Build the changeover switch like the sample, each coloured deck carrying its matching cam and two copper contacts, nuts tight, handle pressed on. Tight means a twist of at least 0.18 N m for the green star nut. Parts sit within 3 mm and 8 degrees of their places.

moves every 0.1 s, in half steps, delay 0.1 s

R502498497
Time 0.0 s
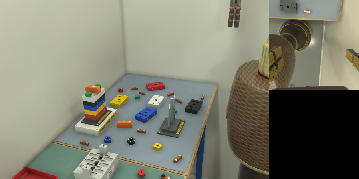C527 R609578563500600500529500596132e626448479

R501500498
R501510498e500514500
R501524498e500530500
R502542497e500544500
R502550497e501546503
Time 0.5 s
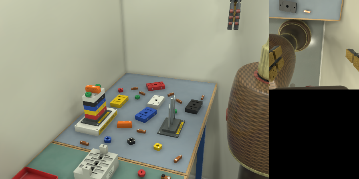C527 R609583563500600500529500596132e626453479

R502554497e498548506
R502550497e500546504
R501544498e499546502
R502540497e501546498
R502540497e501546498
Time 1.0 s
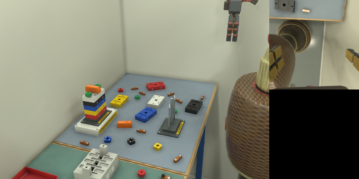C527 R609597563500600500529500596132e625465480

R502540497e501544498
R501542498e500544500
R501540498e500544500
R501540498e500544500
R501538498e501544498
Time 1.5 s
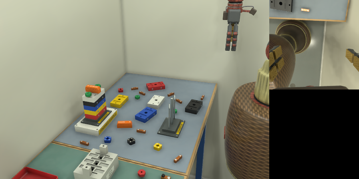C527 R609608563500600500529500596132e626476480

R502536497e500544496
R502526497e501538491
hold
hold
hold
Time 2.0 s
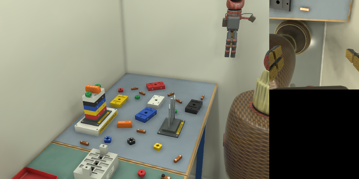C527 R609613562500600500529500596132e626484479

hold
hold
hold
R482506505500498500460
R462514514500496500460
R433526526500494500460
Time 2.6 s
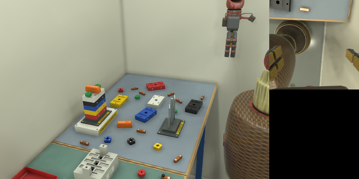C527 R608614563500600500529500596132e625483480

R415534536500490500500
R399542542502486501460
R393546545501482503460
R390548545501480503460
R390548545501478503462
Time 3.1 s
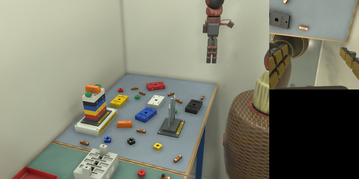C527 R584624573501600499518501598103e614489502

R388548544502476504500
R389548543502476504500
R389548543502476504500
R391550544502478501500
R391550544502478501500
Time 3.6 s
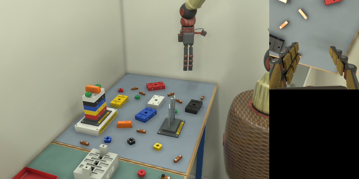C527 R556637584501600499498501600070e596501519

R393552545501480503500
R394554543502482504500
R399558542502484504500
R411556535502488504500
R431550529502492504500
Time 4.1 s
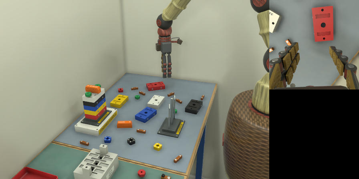C527 R531651594501600499484501599070e582514531

R459542516
R481532507
R496516502502500501500
R500502500
hold
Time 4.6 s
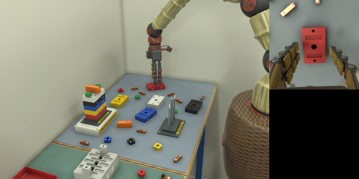C527 R521661599500600500481500598070e574525536

hold
hold
hold
R503494495
hold
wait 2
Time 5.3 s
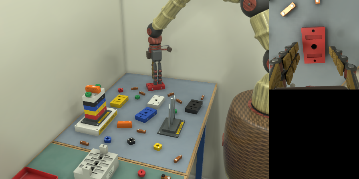C527 R521661598500600500481500598070e574524536

R501496498
hold
R501502498
R499516497
R499528497
R499532497
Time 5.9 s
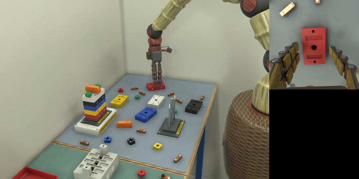C527 R521663598500600500481500598070e573525537

R499526497502500501483
R501518498
R502510497
hold
hold
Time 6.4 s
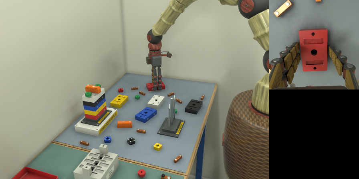C527 R521669598500600500481500598063e572529538

hold
hold
hold
R501496498500500500493
R501494498500500500504
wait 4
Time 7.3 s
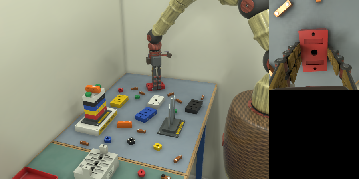C527 R520669598500600500481500598057e572529538

hold
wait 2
R502476494500502500490
R503456485500506500500
R505436458500520500500
R511432428500534500500
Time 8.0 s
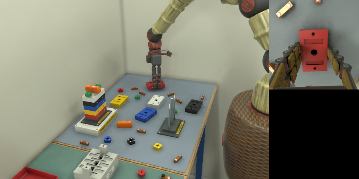C527 R520664597500600500484500599057e574524535

R512428403500550500500
R514428393498564499500
R517432385498576499500
R517436385498584499500
R517440382497592501500
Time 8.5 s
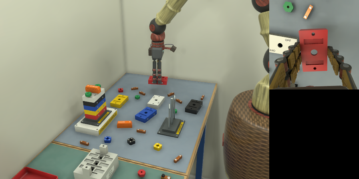C527 R523649576500600501527499596057e580509520

R516442379497596501500
R516444379497596501500
R517446378498596499500
R517448378496596500500
R518450376497592501500
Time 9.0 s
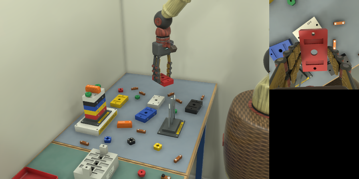C527 R528634543500600501592500539057e593493495

R518454376497584501500
R518458376498578499500
R516464379497566501500
R515472384497552501500
R514486404496534500500
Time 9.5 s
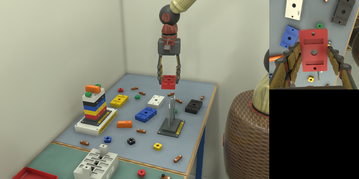C527 R532624513500600502597501474057e607487479

R511502431496520500500
R505516463
R501522487
R503516499
R504504500500500500500
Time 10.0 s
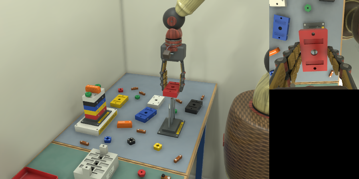C527 R533627501500600500593500462057e607487478

hold
hold
hold
hold
hold
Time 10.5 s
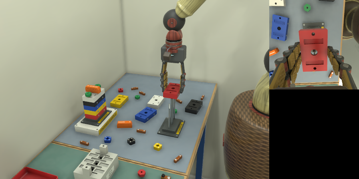C527 R534627500500600500593500462057e607487477

R502498501
R503500502
R502500504
hold
R502498504
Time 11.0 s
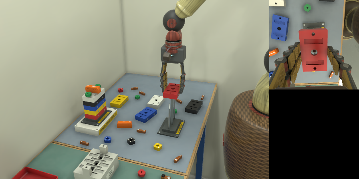C527 R533627501500600500593500463057e607487478

hold
hold
hold
R502498497
R502500494
R501504491
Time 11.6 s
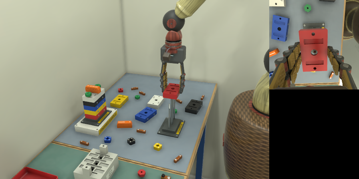C527 R533628501500600500593500462057e607487478

R500504493
R500506493
R500506493
R500506493
R500506496
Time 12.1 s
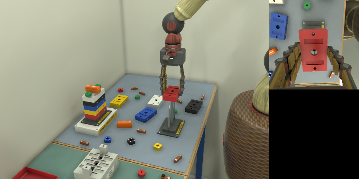C527 R533630498500600500593500462057e605488477

R501506498
R501508498
R503508499
R503508499
R503508502
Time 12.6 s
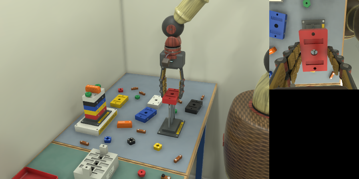C527 R533632498500600500593500463057e603488478

R502508501
R502506501
hold
hold
hold
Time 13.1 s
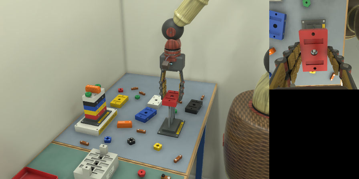C527 R532634498500600500593500462057e602489478

hold
hold
R503496502
hold
hold
R504496500
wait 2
R503518502
R503542502
R502562501
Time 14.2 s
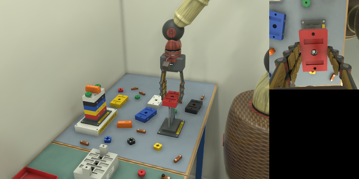C527 R533637498500600500593500462057e601489478

R502568501
R502574501
R503572502
R503568502
R504560500
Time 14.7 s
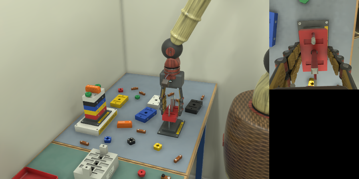C527 R533657498501600500593499462057e585498483

R503546499
R502530501501500503510
R502512501
hold
R503498502500500500500
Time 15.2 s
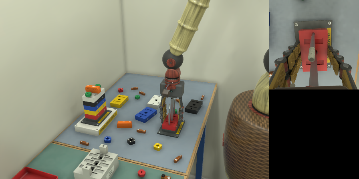C527 R533664498500600500593500462058e580502485

hold
hold
hold
hold
R503474499
R503448499
